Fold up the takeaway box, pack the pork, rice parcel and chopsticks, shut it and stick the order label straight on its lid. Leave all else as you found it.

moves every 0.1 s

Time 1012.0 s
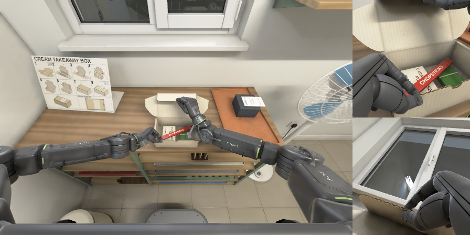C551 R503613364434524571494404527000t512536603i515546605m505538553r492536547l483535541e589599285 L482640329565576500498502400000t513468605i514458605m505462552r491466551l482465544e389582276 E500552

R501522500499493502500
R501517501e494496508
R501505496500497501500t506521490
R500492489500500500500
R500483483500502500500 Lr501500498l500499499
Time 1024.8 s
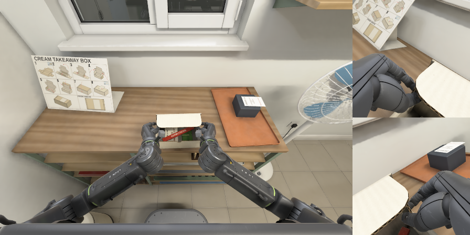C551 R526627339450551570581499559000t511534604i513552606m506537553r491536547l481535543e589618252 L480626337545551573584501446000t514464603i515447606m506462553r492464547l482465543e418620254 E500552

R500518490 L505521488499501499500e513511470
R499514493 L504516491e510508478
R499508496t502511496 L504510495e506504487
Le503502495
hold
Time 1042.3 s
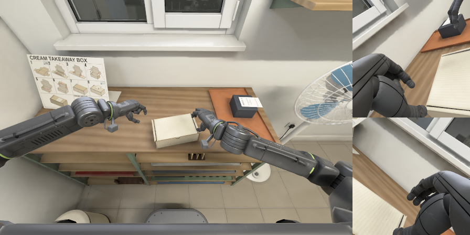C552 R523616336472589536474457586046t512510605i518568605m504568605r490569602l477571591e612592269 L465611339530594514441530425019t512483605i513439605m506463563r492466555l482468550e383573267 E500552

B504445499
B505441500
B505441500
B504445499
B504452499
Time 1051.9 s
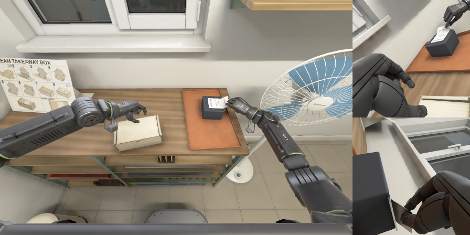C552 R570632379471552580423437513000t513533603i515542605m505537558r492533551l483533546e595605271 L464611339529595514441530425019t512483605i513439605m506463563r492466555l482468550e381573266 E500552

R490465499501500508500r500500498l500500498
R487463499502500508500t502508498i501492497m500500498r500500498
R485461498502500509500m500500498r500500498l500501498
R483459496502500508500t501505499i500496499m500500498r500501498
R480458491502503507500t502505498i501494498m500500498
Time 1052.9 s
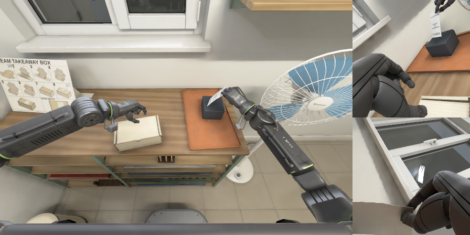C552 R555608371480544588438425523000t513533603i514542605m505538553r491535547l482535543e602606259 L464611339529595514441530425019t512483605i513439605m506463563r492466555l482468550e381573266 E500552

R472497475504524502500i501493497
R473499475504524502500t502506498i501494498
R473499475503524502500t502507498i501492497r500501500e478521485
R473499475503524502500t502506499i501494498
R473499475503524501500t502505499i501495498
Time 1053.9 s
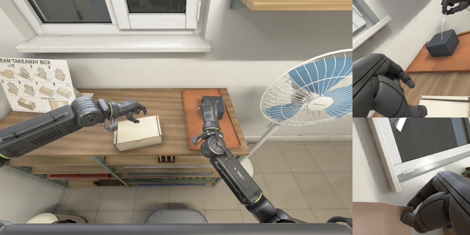C552 R535608353538537585465421550000t513533603i515542605m505538553r492536547l482535543e574625246 L464611339529595514441530425019t512483605i513439605m506463563r492466555l482468550e381573267 E500552

R473499477503525501500e450510501
R473499477503524502500t502508497i501490496e454506506
R473499477503524502500t502510497i501489496e453503507
R475498479503523501500
R481498484502517501500
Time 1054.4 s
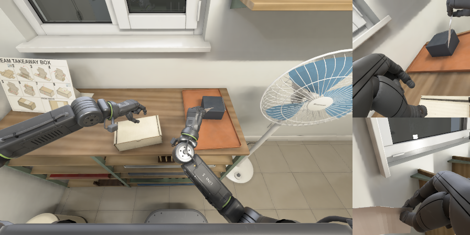C552 R525608344563535570484418555000t515534604i518541605m505538552r492536547l482535543e555628247 L464611339529595514441530425019t512483605i513439605m506463563r492466555l482468550e381573267 E500552

Ri498489495
Rt502509497i498490496
Rt502505499i498494498
Rt503504499i501497499m500499502r500500501l500499501
Ri500496499r500499502
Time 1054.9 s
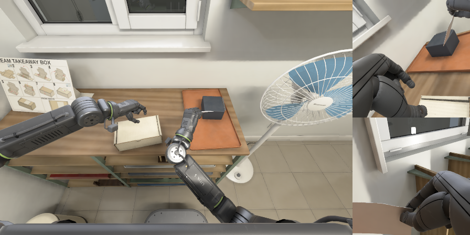C552 R524608343566535566488418556000t514533604i514542605m505537553r492536548l482535543e550627247 L464611339529595514441530425019t512483605i513439605m506463563r492466555l482468550e381573267 E500552

Rt502505498m500499503l501499502
hold
hold
R502500499
hold
hold
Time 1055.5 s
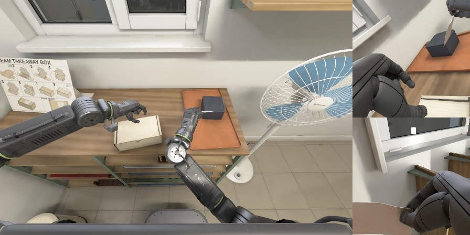C552 R524608343566535566488418556000t514532604i515541605m505537556r492535549l482534545e550627247 L464611339529595514441530425019t512483605i513439605m506463563r492466555l482468550e381573267 E500552

hold
hold
B500505500
B499514500
B499525499
R497498498 B499535499
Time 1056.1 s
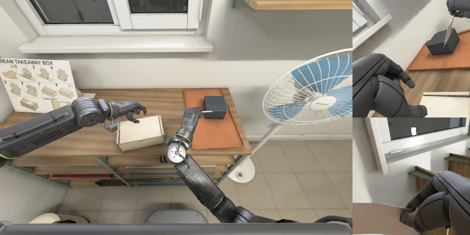C552 R523608343566535566488418556000t514532604i515541605m505537556r492535549l482534545e548627247 L464611339529595514441529425019t512483605i513439605m506463563r492466555l482468550e379573267 E500552

B498543500
R498499499 B497549500
B497555499
B498559499
B497560499
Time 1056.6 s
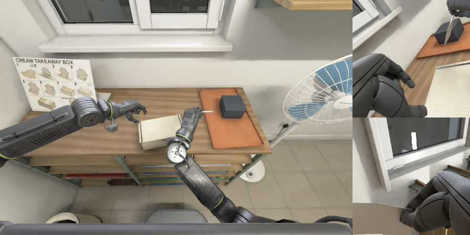C551 R524608343566535566488418556000t514532604i515541605m505537556r492535549l482534545e549628247 L464611339529595514441530425019t512483605i513439605m506463563r492466555l482468550e381573267 E500552

B497560500
B497559500
B498555499
B498550499
B498543499
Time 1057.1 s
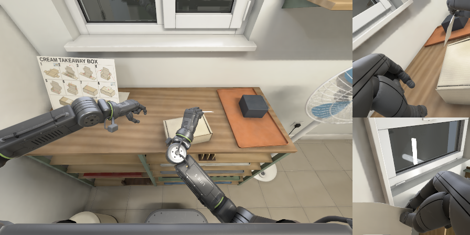C552 R524608343566535566488418556000t514532604i515541605m505537556r492535549l482534545e551628247 L465611339529594514441530425019t512483605i513439605m506463563r492466555l482468550e382573267 E500552

B498534500
B499525500
B500515500
hold
hold
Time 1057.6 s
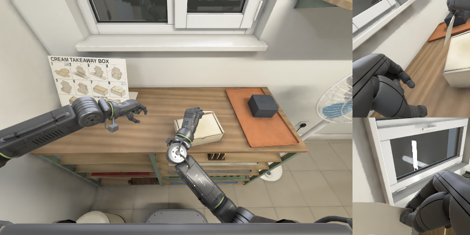C552 R525608343566535566488418556000t514532604i515541605m505537556r492535549l482534545e551628247 L465611339529594514441530425019t512483605i513439605m506463563r492466555l482468550e383573267 E500552

hold
hold
hold
hold
hold
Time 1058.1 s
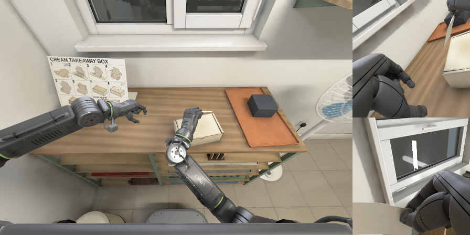C552 R524608343566535566488418556000t514532604i515541605m505537556r492535549l482534545e550627247 L464611339529595514441530425019t512483605i513439605m506463563r492466555l482468550e381573267 E500552

hold
R498513497504498501500 L520505504500506504500
R494526495507497502500 L537510508500512508500
R494536492510496503500 L552515512500517512500
R497538491511496503500t501506498r500500501 L558516514500519513500
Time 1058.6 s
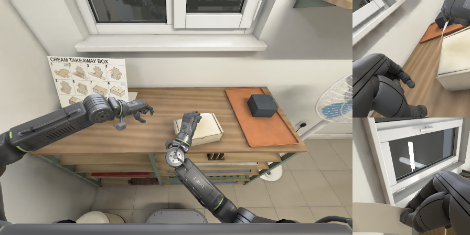C551 R522614342564532570488415551000t514532604i515541605m505537556r492535549l482534545e552628246 L473614341525596511432525431019t512483605i513439605m506463563r492466555l482468550e387577275 E500552

R500536488511497503500t501508497e506501493 L561517513500519514500
R502533486511499503500t502509497i501495498m500501499r500500499l500500499e499501488 L561516513501520513500
R503530485509500503500t502510497i501493498m500501498r500501498e493501484 L561516512501520513500
R503527485506500502500t502511496i501492497e490501483 L560516512501520513500
R503524485504500501500t502507497i500496498l500501499e489501482 L560517512501519513500
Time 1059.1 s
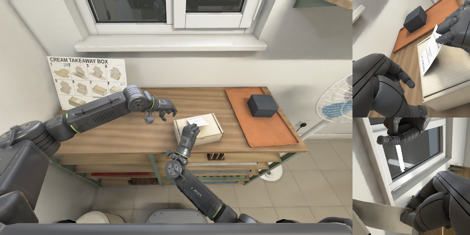C552 R522627337562524575490408538000t513533604i515542605m505538554r492536548l482534544e552628241 L495622347509599506413511453019t512483605i513439605m506463563r492466555l482468550e408581294 E500552

R503522486t502504499i500496499e490501482 L558517513501517512500
R503515490m500500501r500500501l500500501e492500487 L553517512501513510500
Rm500499502r500499501 L548518510501509506500
R501503497t501504499 L542518508
L536518507501502501500
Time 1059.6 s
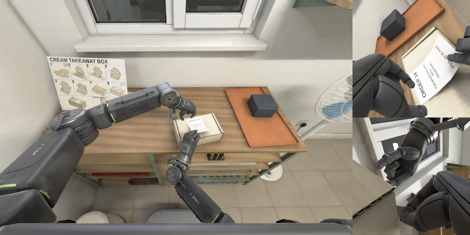C552 R523632334562523575490407536000t513533604i514543605m505537555r492535549l482534545e549628236 L515629352498600506405500469019t512483605i513439605m506463563r492466555l482468550e431582304 E500552

L525513504
L514507502
hold
hold
hold
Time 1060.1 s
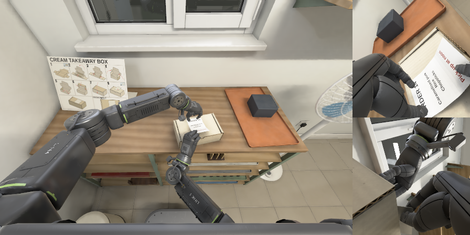C552 R523633333562523575490407537000t513533604i514543605m505537556r492535549l482534545e549628236 L522632353498600507405500470019t512483605i513439605m506463563r492466555l482468550e438583305 E500552

R500499499
hold
hold
hold
R499499499
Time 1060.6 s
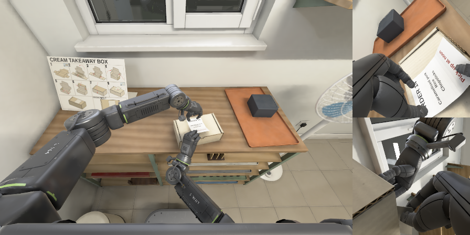C552 R523633333562523575490407537000t513533604i514543605m505537556r492535549l482534545e549628236 L522632353498600507405500469019t512483605i513439605m506463563r492466555l482468550e438583305 E500552

hold
hold
R500499501 L504503500
R501499503 L509506501
R502500504 L512509501
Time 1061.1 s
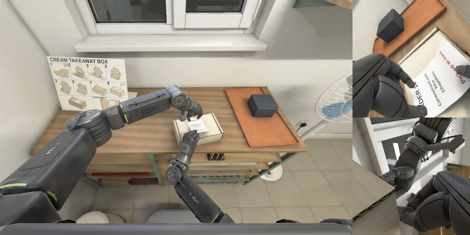C552 R523632334562523575490407537000t513533604i514543605m505537556r492535549l482534545e549628237 L523633353498600507405500469019t512483605i513439605m506463563r492466555l482468550e439583305 E500552

R502500504 L513509501
L510506501
hold
R500499500
hold
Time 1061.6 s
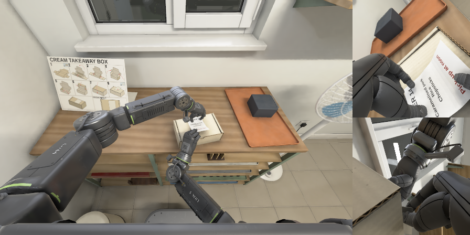C552 R523633335562523575490407537000t513533604i514543605m505537556r492535549l482534545e549628238 L526635354498600507405500469019t512483605i513439605m506463563r492466555l482468550e443584305 E500552

L500500499
hold
L500501499
L500505499
L500510499
L500510499
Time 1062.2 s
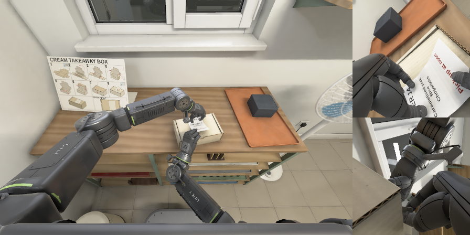C552 R523633335562523575490407537000t513533604i514543605m505537556r492535549l482534545e549628238 L526637354498600507405500469019t512483605i513439605m506463563r492466555l482468550e443585305 E500552

hold
hold
Rr500500501
Lt501499500
hold
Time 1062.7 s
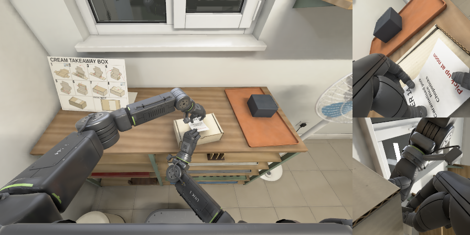C551 R523633336562523575490407537000t513533604i514542605m505537556r492535550l482534545e549628238 L526637355498600507405500469019t512483604i513440605m506463563r492466555l482468550e444585305 E500552

Rt501503499i500497499 Li500499501
Rt500501500i500499500
Rt500499500i500501500 Lt501498500
Rt500498500i500501500
Rt500498500i500502500 Li500498500
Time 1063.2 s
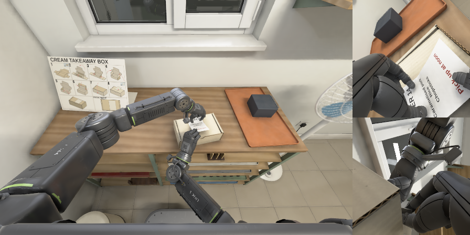C551 R523633336562523575490407537000t513531604i514542605m505537556r492535550l482534545e549628238 L527637355499600507405501469019t512483604i513440605m506463563r492466555l482468550e444585305 E500552

Rt500498500i499504501 Lt502498500
Rt500495500i499511501m500500501l500500501
Rt500491500i499514500m500500504r500500502l500499502 Lt502498500i500498501
Rt500490499i499510499m500500505l500499503
Rt499491500m500500502l501499503 Lt502497500
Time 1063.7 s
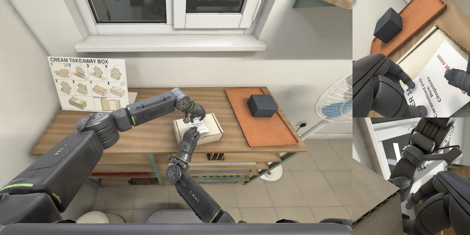C551 R523633336562523575490407537012t513521604i513554605m505537560r492535552l482533547e549628238 L527637355498600507405501469018t513483604i513440605m506463563r492466555l482468550e444585305 E500552

Rm500500502r500500502l501499502
R500498499t499497500m500500502l500500501
R501497500t499499500l500500502 Li500497500
R501497500t499501500r500500502 Li499497500
R501498498
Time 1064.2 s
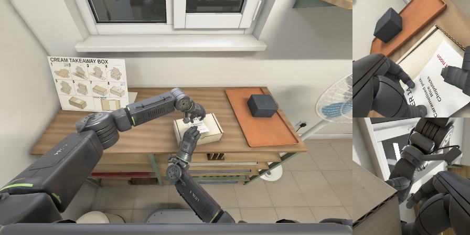C551 R523632336562523575490407537016t513518604i513555605m505537562r492535554l482533550e549628238 L526637355498600507405501469018t513482604i513439605m506463563r492466555l482468550e444585305 E500552

R500497491t499503500
R500496482t498503500r500499501
R501494472t497503499
R504492463t495503499
R513488458498500501500t493504499
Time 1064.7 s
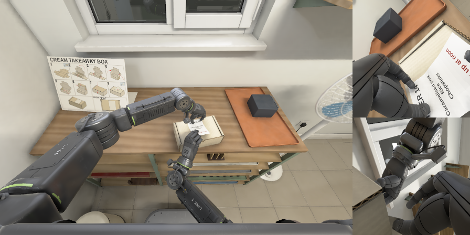C552 R524630328561523575490407536014t517519605i513555605m505537562r492534556l482533550e551628233 L527637354498600506405500470018t517482605i513440605m506463563r492466555l482468550e444585305 E500552

R522485457496499503500t492504498 Lt496497500i500496501
R532486465490498505500t494503499 Lt496498500
R539488476486498507500t498501500 L499505500t496500500i500499500
R544490486483497509500t502502501 L499501500t496501500
R545491491481497509500 L500496499t495501500
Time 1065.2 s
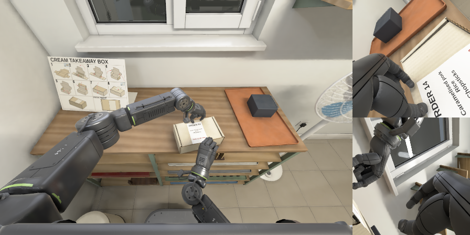C551 R538626317557541572497414551010t512524604i513555605m505537562r492534556l482533550e562625217 L526637355498600507405500469017t515480604i512438605m506463563r492466555l482468550e444585305 E500552

R544491492481496510500 L501493491t495502500
R541491492482496509500 L503492482i500501500e491497501
R529492492488497507500 L505495474t500501500
L505500473t502501500
R505497497497500501500 L504508480i500501500
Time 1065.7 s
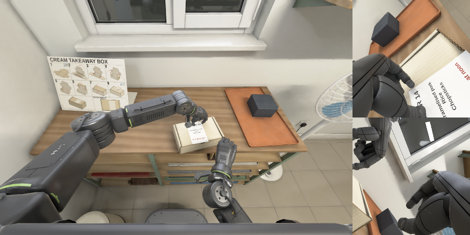C551 R550624314548559565502425566009t513525605i513555605m505537562r492534556l482533550e571621208 L528636347498600507405500469019t511482604i512438605m506463563r492466555l482468550e440585305 E500552

R501499499t500499500 L502512488
L501510494
L500505497
L500501498
R500500500 L500496497t503500500
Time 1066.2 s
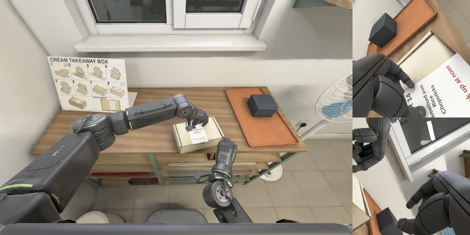C551 R550624314549559564502426567009t512524605i513555605m505537562r492534556l482533550e571621207 L528637345498600507405500469019t511483604i512438605m506463563r492466555l482468550e441586304 E500552

L502493490t503500501i501501500
L503492482
L505495475
L505501473t499500500
L504507479
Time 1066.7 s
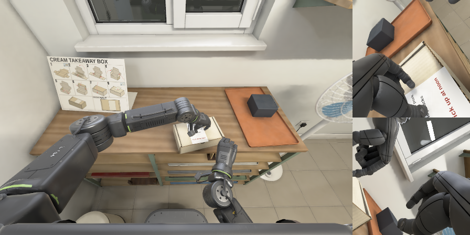C551 R550624314549559564502426567009t512524605i513555605m505537562r492534556l482533550e571621207 L530636338498600507405500469018t513483605i513439605m506463563r492466555l482468550e439587304 E500552

L502512487
L501510494
L500506498
hold
Lt502499500
Lt503499500
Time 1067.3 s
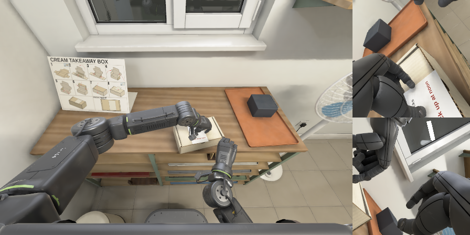C551 R550624315549559564502426567009t512524605i513555605m505537562r492534556l482533550e571621208 L531638336498600507405500469019t511483604i513439605m506463563r492466555l482468550e439589303 E500552

hold
Li499499500
Lt504499500
R499501500501499500500
R493506501505495501500 L499505500500499500500
R486511502510490502500 Lt505498500
R481516503513486503500
R479518503514484503500
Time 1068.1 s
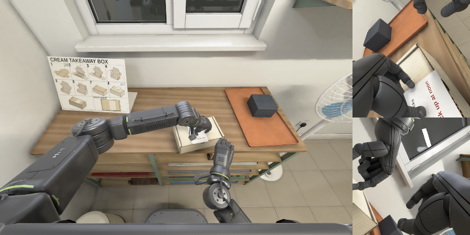C551 R547626315543554572499421561009t512524605i513555605m505537562r492534556l482533550e574620209 L531638336498600507405500469019t511483604i513439605m506463563r492466555l482468550e439589303 E500552

R478520503514483504500 Lt506498501i500499501
R478520503514483504500
R477520506513484504500
R477519509512485503500 Lt506498500
R478517512508488503500
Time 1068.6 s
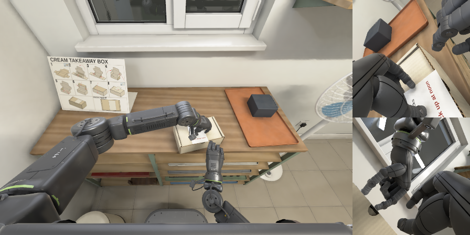C551 R537634318523540588491410543009t512524605i513555605m505537562r492534556l482533550e581620216 L531638336498600507405500469018t512483605i513439606m506463563r492466555l482468550e439589303 E500552

R481513514504491503500
R487508511
Li499498500
hold
hold
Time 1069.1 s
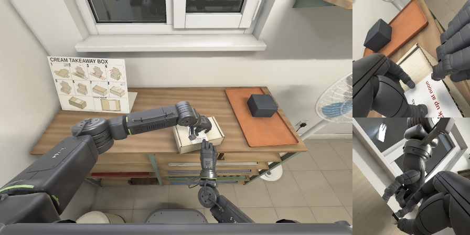C551 R532637322515538591490409539009t512524605i513555605m505537562r492534556l482533550e580622222 L531638336498600507405500469018t514482604i513439606m506463563r492466555l482468550e439589303 E500552

hold
hold
Lt503500500
R500501500
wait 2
Lt502500501
Li499497500
hold
Lt502500500
